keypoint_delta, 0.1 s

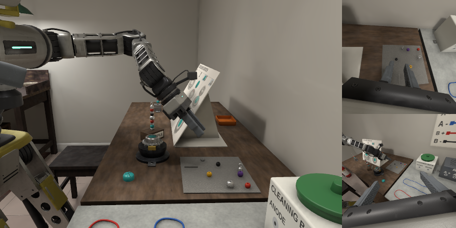R -199 34 287, 71 38 59, 67 -9 -74, 110. L 84 232 664, 66 74 -15, -23 0 -97, 28. Base. Camera 346, 0 27 96, 100 0 0

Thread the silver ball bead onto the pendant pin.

R500500500500499500500499500 L527529454494497486503497484 B500500500
